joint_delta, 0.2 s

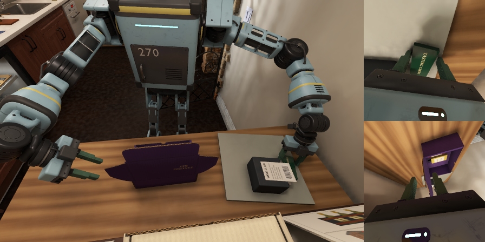R joints 85 12 -48 34 90 -93 -83, 615 -115 1029, -13 63 -76, -98 -18 2, 41. L joints 61 76 -75 72 94 -51 -18, 425 614 847, 24 -5 -97, 17 99 -1, 64. Torso joints 504. Base. Camera 819 153 1495, -67 -4 -74, -8 100 2

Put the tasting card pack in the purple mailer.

R500500500501500500501500 L558417495398454365495500 B500500500
